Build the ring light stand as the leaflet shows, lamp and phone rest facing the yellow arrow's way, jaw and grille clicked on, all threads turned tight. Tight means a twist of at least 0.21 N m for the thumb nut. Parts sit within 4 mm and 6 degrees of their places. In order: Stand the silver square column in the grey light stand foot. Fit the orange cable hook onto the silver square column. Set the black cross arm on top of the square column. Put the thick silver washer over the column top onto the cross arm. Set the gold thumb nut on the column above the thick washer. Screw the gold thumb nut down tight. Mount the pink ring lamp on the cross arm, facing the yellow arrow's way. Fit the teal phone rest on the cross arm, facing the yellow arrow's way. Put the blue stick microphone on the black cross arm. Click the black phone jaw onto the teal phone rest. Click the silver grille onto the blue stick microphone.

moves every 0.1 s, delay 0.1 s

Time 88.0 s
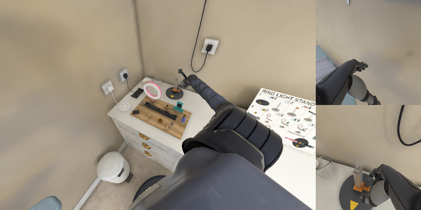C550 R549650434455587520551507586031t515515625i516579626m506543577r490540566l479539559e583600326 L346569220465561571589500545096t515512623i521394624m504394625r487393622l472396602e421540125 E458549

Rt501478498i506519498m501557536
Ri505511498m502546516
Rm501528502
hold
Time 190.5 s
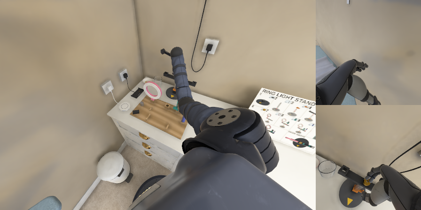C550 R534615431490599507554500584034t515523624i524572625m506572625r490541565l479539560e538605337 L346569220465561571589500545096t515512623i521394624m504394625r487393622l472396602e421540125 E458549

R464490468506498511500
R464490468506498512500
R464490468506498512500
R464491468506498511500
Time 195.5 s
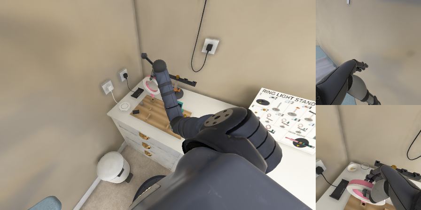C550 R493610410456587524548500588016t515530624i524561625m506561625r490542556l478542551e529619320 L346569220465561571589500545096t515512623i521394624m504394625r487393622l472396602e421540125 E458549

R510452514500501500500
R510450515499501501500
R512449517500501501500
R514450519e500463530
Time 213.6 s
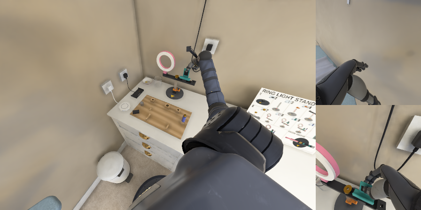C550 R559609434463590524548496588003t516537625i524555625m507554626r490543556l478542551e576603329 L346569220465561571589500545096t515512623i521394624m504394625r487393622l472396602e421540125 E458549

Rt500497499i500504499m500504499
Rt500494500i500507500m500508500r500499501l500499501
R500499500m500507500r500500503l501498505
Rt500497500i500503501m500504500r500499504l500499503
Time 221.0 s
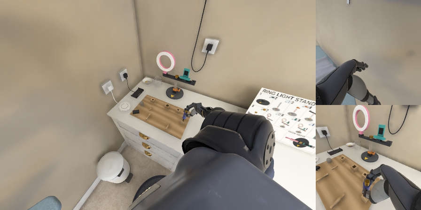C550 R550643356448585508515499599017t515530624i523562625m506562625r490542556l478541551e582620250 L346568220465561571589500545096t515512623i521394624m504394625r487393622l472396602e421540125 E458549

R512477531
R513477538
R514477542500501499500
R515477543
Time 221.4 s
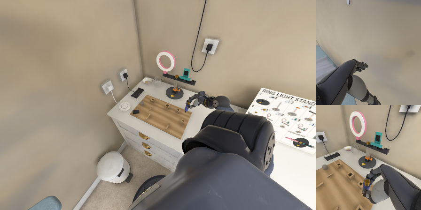C550 R553634366448585508515499599017t515530624i523562625m506562625r490542556l478541551e589618265 L346569220465561571589500545096t515512623i521394624m504394625r487393622l472396602e421540125 E458549

R515476542500501499500
R515475540t501518495r500501500
R515475540
R514475541501501499500
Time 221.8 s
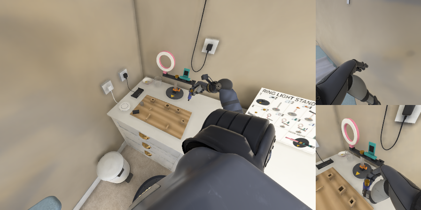C550 R560624385449586508515500599017t515530624i523562625m506562625r490542556l478541551e595613286 L346568220465561571589500545096t515512623i521394624m504394625r487393622l472396602e421540125 E458549

R514474541
R514474540
R514474539500501499500
R514474539
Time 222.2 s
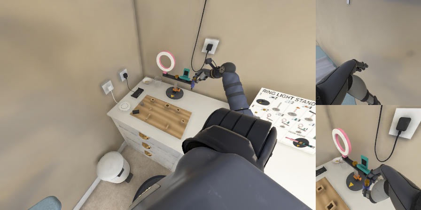C550 R567611405449586509516499599017t515530624i523562625m506562625r490543556l478541551e597604304 L346568220465561571589500545096t515512623i521394624m504394625r487393622l472396602e421540125 E458549

R512480535
R510490528501500499500
R507501517
R503509507
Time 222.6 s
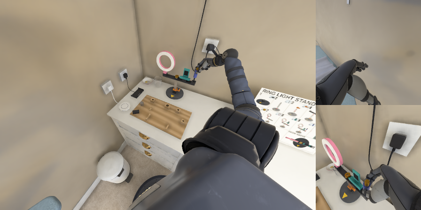C550 R573603421450586509516499599017t515530624i523562625m506562625r490543556l478541551e598592318 L346568220465561571589500545096t515512623i521394624m504394625r487393622l472396602e421540125 E458549

R500510501
hold
hold
hold
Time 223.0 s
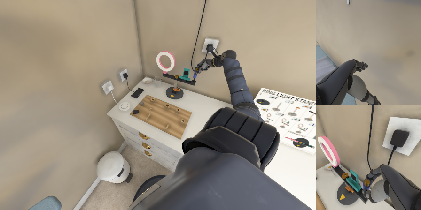C550 R573606423451586509516499599017t515530624i523562625m506562625r490543556l478541551e597592319 L346568220465561571589500545096t515512623i521394624m504394625r487393622l472396602e421540125 E458549

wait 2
R500501499499501500500
R500503499499502499500
R499505499498502499500
R499505499498502500500
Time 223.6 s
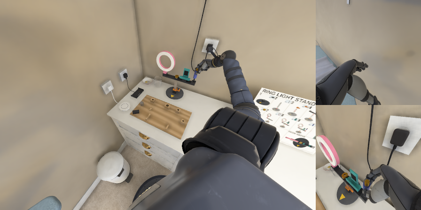C550 R574606422451587509518499598017t515530624i523562625m506562625r490543556l478541551e597593319 L346568220465561571589500545096t515512623i521394624m504394625r487393622l472396602e421540125 E458549

R500505500
R500506500
R500506499
R500505499
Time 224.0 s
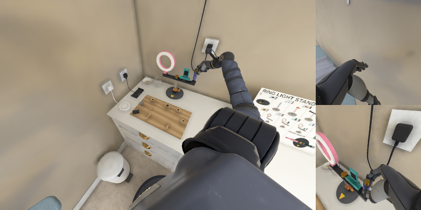C550 R573609422452587509520501598017t515530624i523562625m506562625r490543556l478541551e597593318 L346568220465561571589500545096t515512623i521394624m504394625r487393622l472396602e421540125 E458549

R500505500
R500505500
R500505500
R500505500
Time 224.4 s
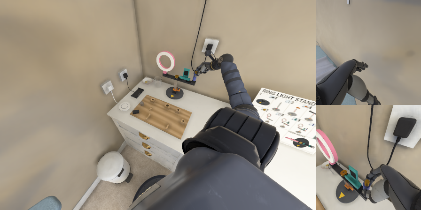C550 R573612422452587509520501598017t515530624i523562625m506562625r490543556l478541551e596594318 L346568220465561571589500545096t515512623i521394624m504394625r487393622l472396602e421540125 E458549

R500505500
R500505500
R500506499
R500506499
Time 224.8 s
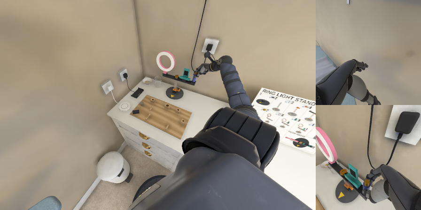C550 R573614422452587509520501598017t515530624i523562625m506562625r490543556l478541551e596595317 L346568220465561571589500545096t515512623i521394624m504394625r487393622l472396602e421540125 E458549

R501504500
R500503500
hold
hold
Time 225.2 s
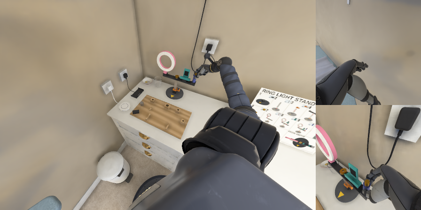C550 R574615422452587509520501598017t515530624i523562625m506562625r490543556l478541551e596596317 L346569220465561571589500545096t515512623i521394624m504394625r487393622l472396602e421540125 E458549

R500500501
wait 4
R500500500
hold
hold
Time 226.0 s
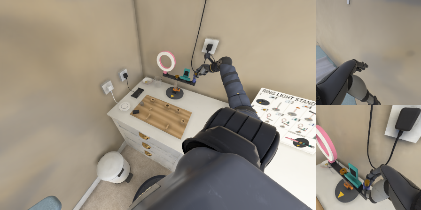C550 R574615422452587509520501598017t515530624i523562625m506562625r490543556l478541551e596596317 L346568220465561571589500545096t515512623i521394624m504394625r487393622l472396602e421540125 E458549

hold
Rt500514496i499493498m500494498
Rt500505499i500497499m500498499
Rt500499500i500501500m500501500
Rt500498500i500502500m500502500
Rt500497500i500503500m500503500
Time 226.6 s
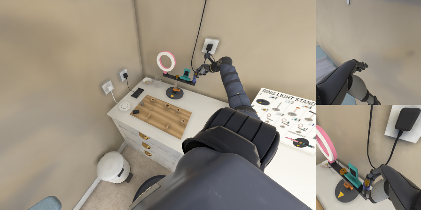C550 R574615422452587509520501598020t514529624i523563625m506563625r490543556l478541551e596596317 L346568220465561571589500545096t515512623i521394624m504394625r487393622l472396602e421540125 E458549

Rt500496500i500504500m500504500
Rt501494500i500507500m500507500r500499502l500500503
Rr500498506l500499503
Rm501504500r500499504l501498506
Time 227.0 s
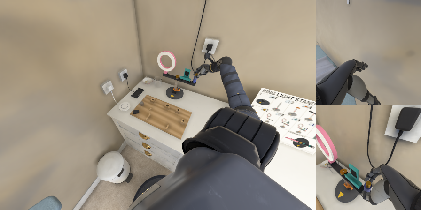C550 R574615422452587509520501598028t514524624i523568625m506568625r490542557l478541551e596596317 L346568220465561571589500545096t515512623i521394624m504394625r487393622l472396602e421540125 E458549

Rl501499504
R500499500r500500502l500500503
R502495500l500500502
R503487499t500498500i500503500m500503500r500500502
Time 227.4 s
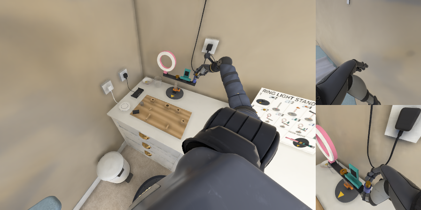C550 R574615422452587509520501598035t515522624i523571625m507572625r490541562l478540557e596596317 L346568220465561571589500545096t515512623i521394624m504394625r487393622l472396602e421540125 E458549

R502473497r500500502
R498461496500499499500t500498500r500500502l501500501
R486458493500497499500r500500502
R472462490500496499500
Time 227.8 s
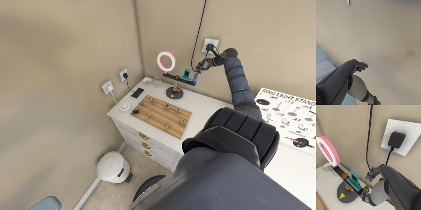C550 R573602421452587508519501598040t515520624i523574625m507575625r490541564l479540559e597592319 L346568220465561571589500545096t515512623i521394624m504394625r487393622l472396602e421540125 E458549

R460476486500496498500r500499501
R452490483499496498500r500499501
R449497482499496499500e500499501
R449499482500496499500e500497502
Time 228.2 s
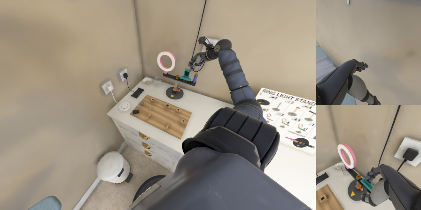C550 R558593415454589506514501599040t515519624i523574625m507575625r490540566l479540559e598589321 L346569220465561571589500545096t515512623i521394624m504394625r487393622l472396602e421540125 E458549

R450502481500496499500e498497504
R450504482500496500500e497497506
R452511483500496500500
R454520483500497499500
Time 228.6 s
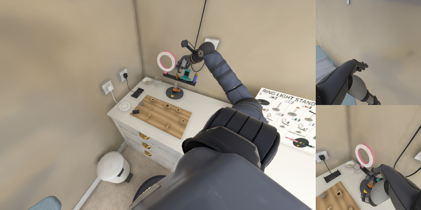C550 R535594407455589503508501600040t515519624i523574625m507575625r490540566l479540559e597588322 L346569220465561571589500545096t515512623i521394624m504394625r487393622l472396602e421540125 E458549

R456527484500497499500
R458530486500495499500
R460532486500495499500
R461533486500496499500
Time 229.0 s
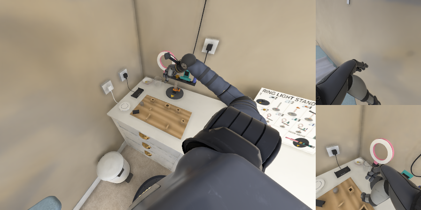C550 R513607399458591500501500600040t515519624i523574625m507575625r490540566l479540559e594588325 L346568220465561571589500545096t515512623i521394624m504394625r487393622l472396602e421540125 E458549

R461535486500496499500
R462536486500496499500
R462536486500496499500
R462535486501496499500
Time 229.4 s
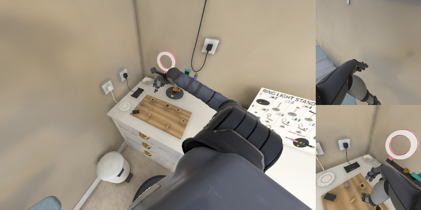C550 R496622392460591497495501600040t515519624i523574625m507575625r490540566l479540559e585597327 L346568220465561571589500545096t515512623i521394624m504394625r487393622l472396602e421540125 E458549

R463535487501496499500
R463536487500497499500
R462536486500497499500
R463536486500496499500
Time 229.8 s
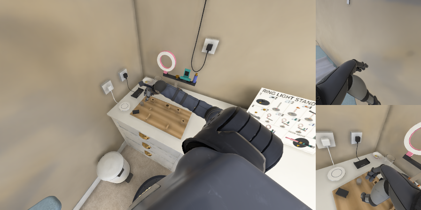C550 R479638386461592495489501599040t515519624i523574625m507575625r490540566l479540559e572608326 L346568220465561571589500545096t515512623i521394624m504394625r487393622l472396602e421540125 E458549

R466535488501497499500
R471533490501498500500
R482526494500499500500
R492518498
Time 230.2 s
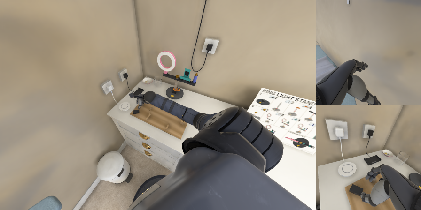C550 R465654381463593494485500599040t515519624i523574625m507575625r490540566l479540559e559616323 L346569220465561571589500545096t515512623i521394624m504394625r487393622l472396602e422540125 E458549

R497508500
hold
hold
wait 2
R499505499t500503500i500499500m500499500
